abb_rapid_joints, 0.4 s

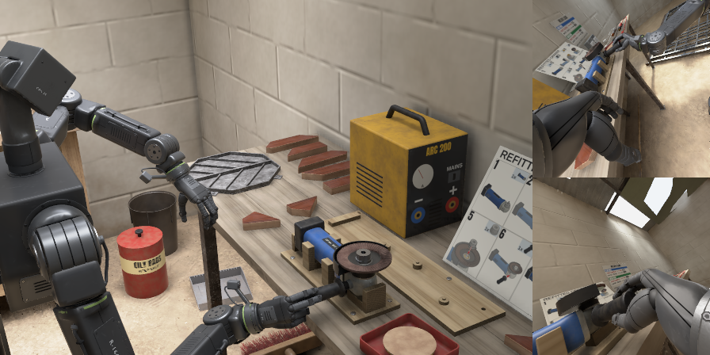R joints 2 18 -31 101 89 66 -20, 534 -218 48, 100 0 0, 0 -86 51, 19, tips 7 23 104, 22 53 105, 6 58 106, -8 36 47, -19 35 43. L joints 110 68 -124 122 96 -36 -12, 437 192 65, 0 0 -100, -50 87 0, 62, tips 13 -2 104, 17 -76 105, 3 -77 105, -10 -77 102, -23 -76 91. Torso joints 699. Base. Camera -50 -1251 856, 39 82 -41, 89 -45 -5
T_ROB_R: MoveAbsJ [2.3,18.4,-31.2,100.7,88.7,66.3,-20.3], vmax, fine, tool0;
T_ROB_R: g_MoveTo 19.2;
T_ROB_R: Set_thumb [6.7,23.4,103.6];
T_ROB_R: Set_index [21.7,52.7,105.0];
T_ROB_R: Set_middle [5.8,57.8,105.6];
T_ROB_R: Set_ring [-8.3,35.7,47.3];
T_ROB_R: Set_little [-18.6,35.4,42.8];
T_ROB_L: MoveAbsJ [110.1,67.7,-124.4,122.3,95.5,-36.1,-12.0], vmax, fine, tool0;
T_ROB_L: g_MoveTo 61.9;
T_ROB_L: Set_thumb [12.6,-2.2,104.5];
T_ROB_L: Set_index [17.2,-76.2,105.1];
T_ROB_L: Set_middle [3.0,-77.2,104.8];
T_ROB_L: Set_ring [-10.4,-76.9,102.1];
T_ROB_L: Set_little [-23.0,-76.3,91.2];
Set_torso [699.0];
Set_base [0.0,0.0,0.0];

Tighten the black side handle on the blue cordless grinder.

T_ROB_R: MoveAbsJ [0.9,11.6,-26.2,107.7,105.5,66.6,-15.3], vmax, fine, tool0;
T_ROB_R: g_MoveTo 2.8;
T_ROB_R: Set_thumb [23.0,59.6,85.5];
T_ROB_R: Set_index [17.4,35.8,98.1];
T_ROB_R: Set_middle [4.7,36.6,95.6];
T_ROB_R: Set_ring [-8.3,35.8,47.0];
T_ROB_R: Set_little [-18.4,35.5,42.9];
T_ROB_L: MoveAbsJ [110.1,67.6,-124.4,122.2,95.6,-36.1,-12.1], vmax, fine, tool0;
T_ROB_L: g_MoveTo 62.1;
T_ROB_L: Set_thumb [12.6,-2.1,104.5];
T_ROB_L: Set_index [17.2,-76.4,105.1];
T_ROB_L: Set_ring [-10.4,-77.1,102.0];
T_ROB_L: Set_little [-23.4,-78.2,90.5];
Set_base [0.0,-0.1,0.0];
